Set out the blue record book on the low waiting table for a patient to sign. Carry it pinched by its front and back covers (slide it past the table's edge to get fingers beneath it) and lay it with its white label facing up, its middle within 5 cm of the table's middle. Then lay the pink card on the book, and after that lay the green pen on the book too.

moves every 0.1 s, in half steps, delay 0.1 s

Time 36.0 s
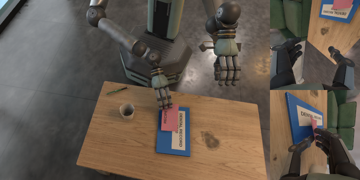C559 R527703350522550416496414448002t500490645i523508646m500510647r477507646e445655454 L576651353498570429501571570077t500549645i523454647m500454647r477454647e606682432

R502498496511496507500t500488500i500512500m500510500r500512500
R502498496513496507500t500487500i500513500m500511500r500513501
R502496496513496507500t500487500i500513500m500512500r500513501
R500496494513496507500t500487500i500513500m500512499r500513500
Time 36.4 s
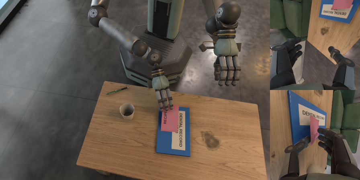C559 R528703349521558421502419441024t500478645i523520646m500520647r477519646e448654452 L576651353498570429501571570077t500549645i523454647m500454647r477454647e606682432

R502498494513496507500t500487500i500513500m500512500r500513500
R502500494513496509500t500489500i500511500m500511500r500511500
R502500494513496509500t500493500m500507500
R504498494513498507500
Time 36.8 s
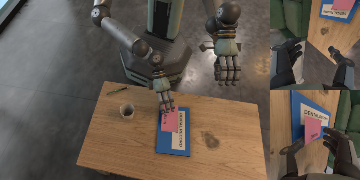C559 R528703348519567428509426434051t500465645i523534646m500534647r477534647e453652450 L576651353498570429501571570077t500549645i523454647m500454647r477454647e606682432

R504498494513498507500
R502500494511498507500
R502500494511496507500e527476486
R504500494511496507500
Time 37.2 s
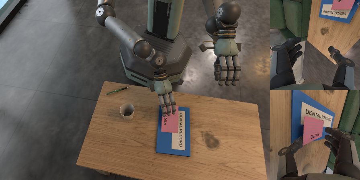C559 R529704346517574435514432428055t500463645i523536646m500536646r477536647e460648447 L576651353498570429501571570077t500549645i523454647m500454647r477454647e606682432

R504500496511498507500e533468483
R504500496508498505500
R502500500508498505500e527474490
R503498514
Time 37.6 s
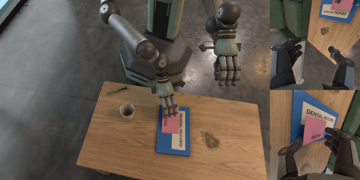C559 R529705345515579440518439423056t500463645i523536646m500536646r477536647e466643444 L576651353498570429501571570077t500549645i523454647m500454647r477454647e606682432

R504496528
R503496536
R503484536
R503458534
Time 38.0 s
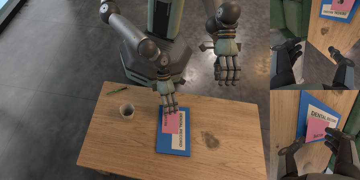C559 R530704351514580442519440422056t500463645i523536646m500536646r477536647e462645445 L576651353498570429501571570077t500549645i523454647m500454647r477454647e606682432

R502440528e486484495
R501444520e491474491
R501460514e497480492
R501480508
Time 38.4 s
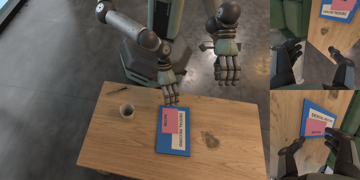C559 R531693356514580441519440423056t500463645i523536646m500536646r477536647e459642444 L576651353498570429501571570077t500549645i523454647m500454647r477454647e606682432

hold
hold
hold
Lt500502501i500495500m500497501r500495501
Lt500510503i500479499m500490502r500479500
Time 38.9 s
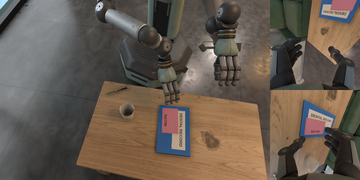C559 R531692356514580442519440422056t500463645i523536646m500536646r477536647e460641444 L576651353498570429501571570077t500549645i523454647m500454647r477454647e606682432

Lt500519502i500466496m500481501r500467496
Lt500522500i500456486m500477499r500459488
Li500463483m500482498r500464483
Lt500510498r500477487
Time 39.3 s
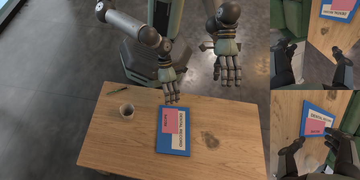C559 R531692356514580442519440422056t500463645i523536646m500536646r477536647e460641444 L576651353498570429501571570118t500568647i523414640m500432648r477415641e606682432

Lt500506498r500488492
Li500497497m500499500r500495496
Lt500501499m500501500
R490488507 Lt500497500m500505500
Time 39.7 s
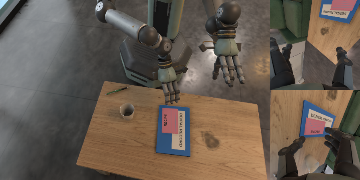C559 R531692356514580442519440422056t500463645i523536646m500536646r477536647e460641444 L576651353498570429501571570126t500574645i523398630m500426646r477399630e606682432

R479472512 Lt500493500m500508500
R463452519 Lt500490500m500510500
R450436528 Lt500489500m500510500
R436432533e448478502 L484502505500500504500t500491500m500510500
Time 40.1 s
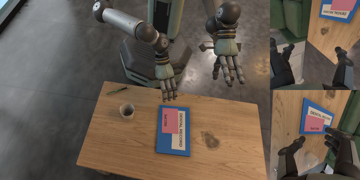C559 R524683360514580441519440423056t500463645i523536646m500536646r477536647e453641445 L576651353498570429501571570109t500565646i523398629m500438647r477399631e606682432

R429436537500502500500e432456501 L467510511501500508500t500493500m500510500
R419446542498506500500e414440506 L441520516501500514500t500494500m500511500
R415466546500508500500e409436515 L421528522501500520500t500494499m500511500
R417480544500510500500e417438520 L417528522502500522500t500493499m500511497
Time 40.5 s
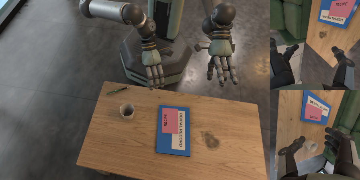C559 R507672369513579440516439423056t500463645i523536646m500536646r477536647e436630446 L564656356492570429494570571089t500557646i523398629m500450647r477399631e604684434

R425484540500510500500e426444524 L421528520503500520500t500493499m500511492e492506507
R435488537500508500500e436450525 L429524517503500520500t500492500m500511489e548464474
R429486539500508500500e434442533 L423526520502500522500t500492498m500510487e576430444
R419484544500508500500e427432544 L416532524502500522500t500491495m500510491e537456455
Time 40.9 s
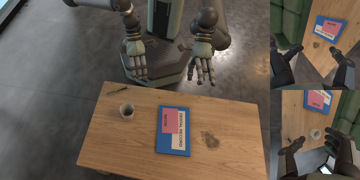C559 R491669377508578438511438422056t500463645i523536646m500536646r477536647e420618453 L547662360481569431483567572066t500549645i523398629m500465636r477399631e612677430

R411482547498510500500e426424554 L408536527504500524500t500491492m500505495e483502485
R409484549498510500500e432428559 L402536527504500526500t500491489m500503498
R409482549500510500500e435460565 L402536527502500526500t500490488m500504500
R409482547500512500500e439486567 L402536527504500526500t500490491m500503500
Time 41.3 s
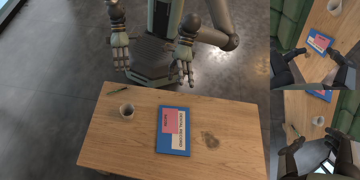C559 R471666387503577437505437423056t500463645i523536646m500536646r477536647e404604466 L526671365470567432470561573047t500536634i523398629m500471631r477399631e606680429

R407482547498512500500e439494575 L400536528506500524500t500492495e437538521
R407482549498510500500 L400536526506500522500t500501504i500501501m500506498r500499499e435538515
R409482549498510500500 L402536525507500519500t500506505i500499500m500501500r500498498
R411482547498512500500 L402534527509500517500t500503500
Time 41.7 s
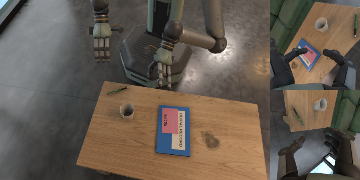C559 R454662396499577436499436423056t500463645i523536646m500536646r477536647e392604483 L507678370460564434462553575038t500531631i523398629m500476630r477400631e593687432

R409484549498512500500 L400536528513500513500t500498497
R409482549498510500500 L400534528515502509500t500496497
R409482547498510500500e469500599 L402534525515502509500
R409482547498512500500e475500600 L402536527517502509500t500498499
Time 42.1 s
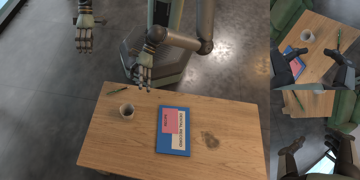C559 R434659406494576435493434425056t500463645i523536646m500536646r477536647e383604505 L485686376454567441458542580039t500531630i523397629m500475631r477400632e575692435

R413482545498512500500e485502589 L415548522520502500500t500497500m500499500r500496497
R419482542498510500500 L431566517525502492500t500497500
R438486533498508502500 L460574507527500486500r500498498
R456490525500506502500 L484580503529500482500
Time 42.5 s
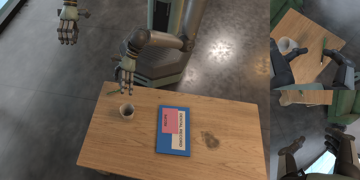C559 R415655415489574434487433427056t500463645i523536646m500536646r477536647e381605523 L468699380456576453459529587037t500529629i523397629m500474631r477398629e557694444

R477494514 L500576500525500480500
R492496505 L502564500519500483500
L502546498511500489500
L502530498
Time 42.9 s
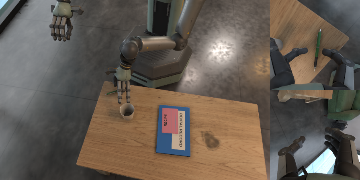C559 R410655418487574434486433427056t500463645i523536646m500536646r477536647e381606527 L467714380467588467462520590036t500528629i523397629m500474631r477397629e550693445

L502516500502498500500
hold
L504510500
Lt500502502
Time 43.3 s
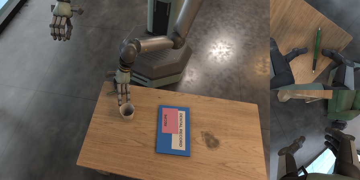C559 R410654418487574434486433427056t500463645i523536646m500536646r477536647e381606526 L466716380467589469462518591035t500526627i523397629m500474631r477397629e549693447

hold
Lt500503503
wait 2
R504498498 Lt500504504
hold
R502498500
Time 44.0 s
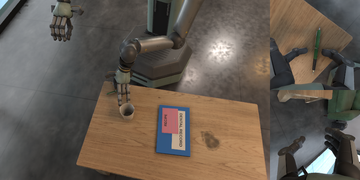C559 R411654418487574434486433427056t500463645i523536646m500536646r477536647e381606526 L466716380467589469461518591035t500526628i523397629m500474631r477397629e549693447

Lt500505504
L502508500t500500503m500503500
L500504500t500497502m500505500
L500502500t500497501m500505500
L500500498t500497501m500505500
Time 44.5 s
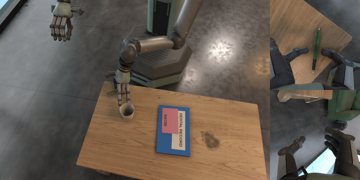C559 R411655418487574435486433427056t500463645i523536646m500536646r477536647e381606526 L466716381468589469462518591029t500524628i523397629m500478631r477397629e549693446

Lm500505500
Lt500498501m500505500
L502500498498498500500t500498501m500505500
Lt500497501m500505500
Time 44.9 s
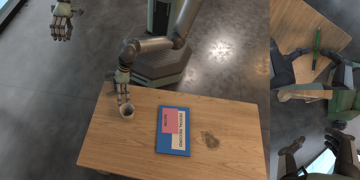C559 R411654418487574434486433427056t500463645i523536646m500536646r477536647e381606526 L466716380468589468461518590021t500522629i523397629m500483631r477397629e549693446

Lt500497500m500505500
Lt500496500m500505500
Lt500496500m500505500
L504500500t500496500m500505500
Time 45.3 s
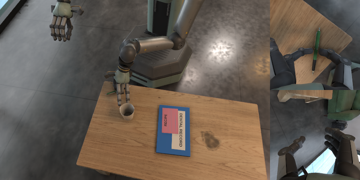C559 R411654418487574435486433427056t500463645i523536646m500536646r477536647e381606526 L466716380468589468461518590011t500518629i523397629m500489631r477397629e549693445

Lt500496500m500505500
Lt500496500m500505500
Lt500496501m500504500
Lt500501500m500501499
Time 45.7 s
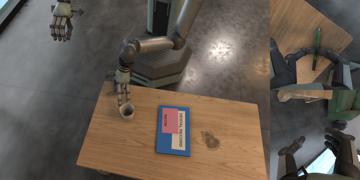C559 R411654418487574434486433427056t500463645i523536646m500536646r477536647e381606526 L466716380468589468461519590004t500514629i523397629m500493632r477397629e550693446

L500494500t500499499i500502502m500505497r500502502
L500482500t500497497i500505505m500508494r500506505
L500460500i500506505m500506496
L500436500500502500500t500498498i500507506m500503498r500506505
